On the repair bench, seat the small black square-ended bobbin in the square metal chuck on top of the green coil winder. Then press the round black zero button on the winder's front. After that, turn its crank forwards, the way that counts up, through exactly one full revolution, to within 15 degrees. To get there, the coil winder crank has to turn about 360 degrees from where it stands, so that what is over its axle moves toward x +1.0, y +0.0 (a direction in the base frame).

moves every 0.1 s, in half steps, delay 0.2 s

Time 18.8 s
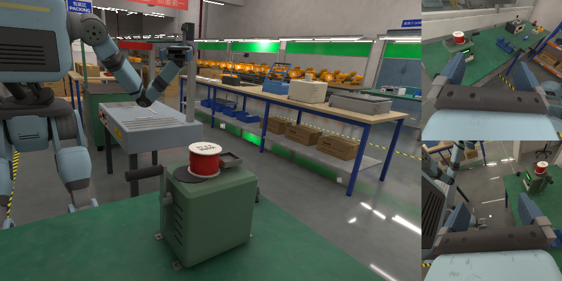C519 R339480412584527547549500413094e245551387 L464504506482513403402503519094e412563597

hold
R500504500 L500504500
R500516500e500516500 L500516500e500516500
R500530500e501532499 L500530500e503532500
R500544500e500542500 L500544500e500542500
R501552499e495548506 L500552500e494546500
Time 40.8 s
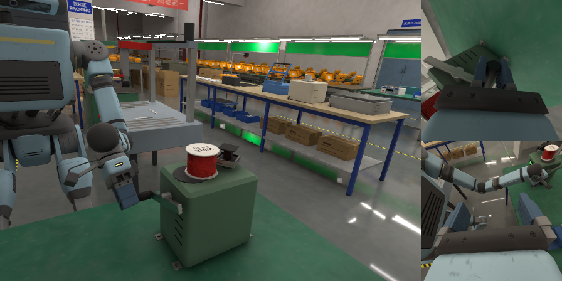C519 R340508412584527547549500413094e245579387 L456586381546579458457560567022e413590489

L516424476e518462465
L525430463
L534444450
L536460444496502499500
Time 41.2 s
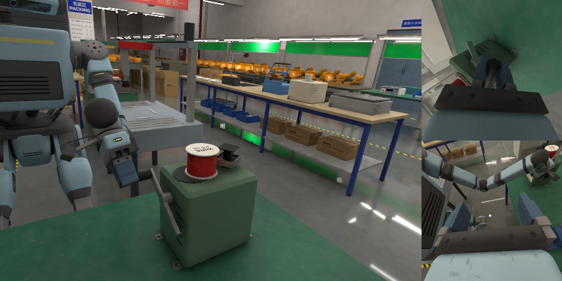C519 R339508412584527547549500413094e245579387 L459569376545579458457560567022e417582482

L535474445
L530486454
L523494465
L514500478
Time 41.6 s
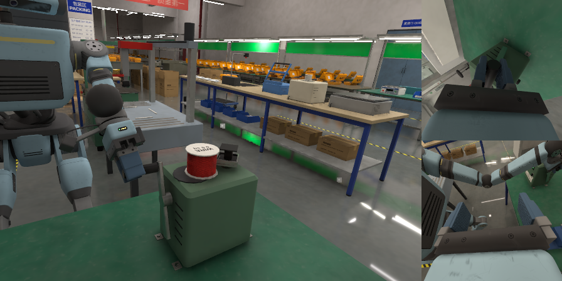C519 R339508412584527547549500413094e245579387 L465563366545579458457560567022e419571473

hold
hold
hold
L501500499499500499527
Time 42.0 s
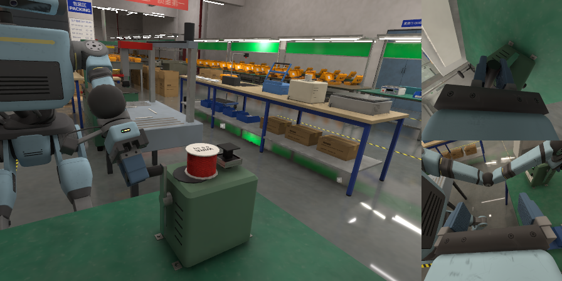C519 R339508412584527547549500413094e245579387 L466563364545578457457561567022e419569471

hold
hold
hold
hold
hold
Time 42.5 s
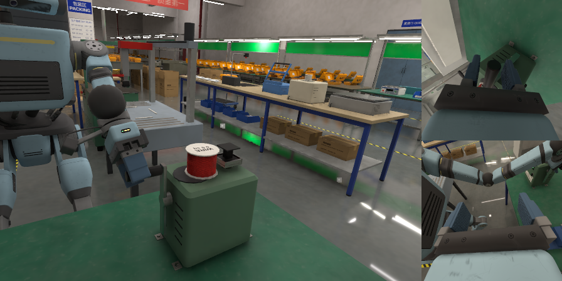C519 R339508412584527547549500413094e245579387 L466563364546578457458562566049e419569471

L497494503500500500504
L491484508
L483468517500500500508
L473454524e504502504
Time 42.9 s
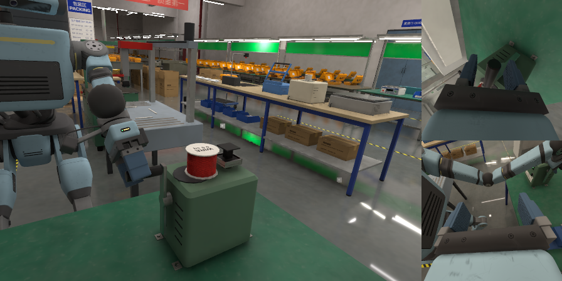C519 R339508412584527547549500413094e245579387 L466562365546578457458562566053e419570471

L469442529500500500507
L469430529
L473428524501500501505
L477434520
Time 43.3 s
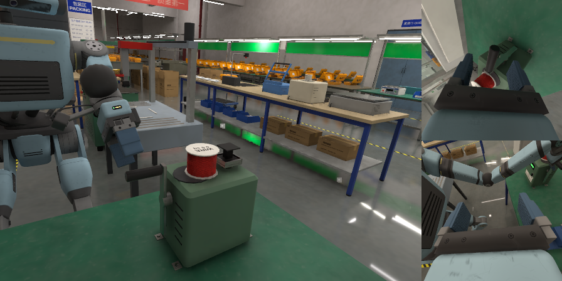C519 R339508412584527547549500413094e245579387 L459549371546578457458562566068e419570472

L481448515
L488464511
L495480506
L499492501
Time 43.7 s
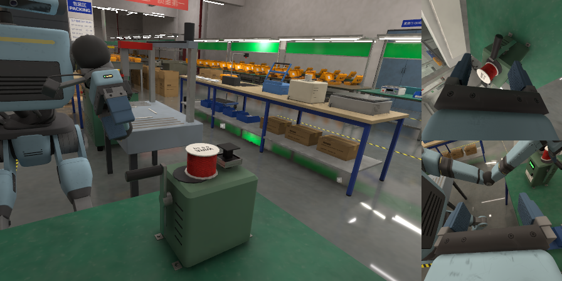C519 R339508412584527547549500413094e245579387 L455537375545578457457561566073e419567469

L500498500500500500503
hold
hold
hold
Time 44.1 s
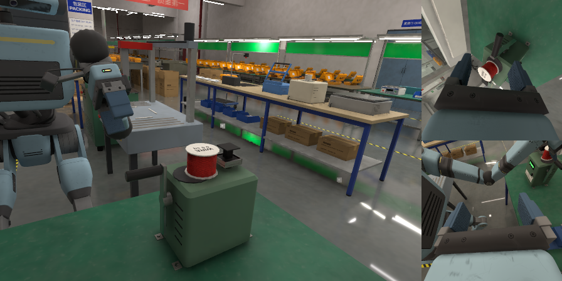C519 R339508412584527547549500413094e245579387 L455536375545578457457561567076e419566469

hold
hold
hold
hold
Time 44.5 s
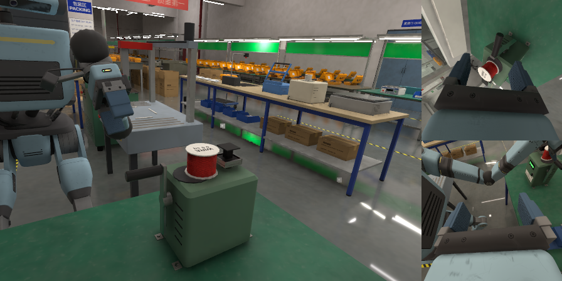C519 R339508412584527547549500413094e245579387 L455536375545578457457561566076e419566469

hold
hold
hold
hold
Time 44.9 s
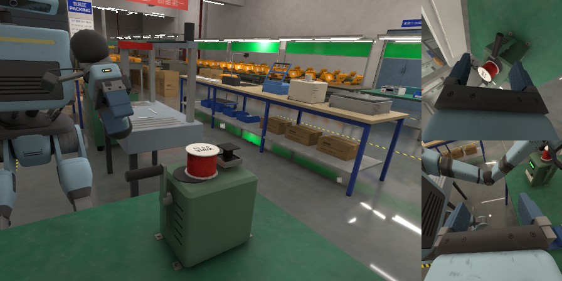C519 R339508412584527547549500413094e245579387 L455537375545578457457561567076e419566469

done
